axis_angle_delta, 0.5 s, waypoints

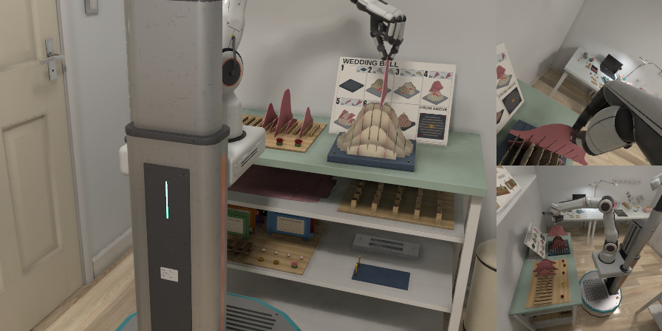R 537 -394 1094, 1 -10 -100, -9 -99 10, 0, tips 22 59 176, 23 77 178, 9 64 89, -14 61 80, -31 59 72. Base. Camera -1278 -541 1372, 89 29 -35, 32 -95 2

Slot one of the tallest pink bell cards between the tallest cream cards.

position: 0.2 -0.2 -1.6; rotation: 0.77 -0.31 -0.56 0.3; thumb: 0.1 1.1 -0.4; index: 0.2 -1.1 -0.4; middle: 0.0 -0.1 0.0; ring: 0.0 0.0 0.0; little: 0.1 0.0 0.0
base: 0.0 0.0 0.0
